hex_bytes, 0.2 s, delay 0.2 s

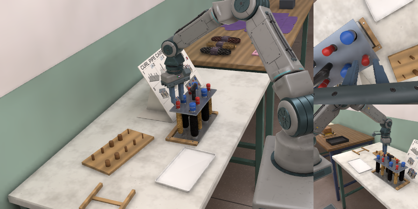R 11 722 1436, 0 100 1, -82 1 -57, 29. Base. Camera 906, -5 46 89, 99 10 0

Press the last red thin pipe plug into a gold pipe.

8088005E88008008008AD800800800
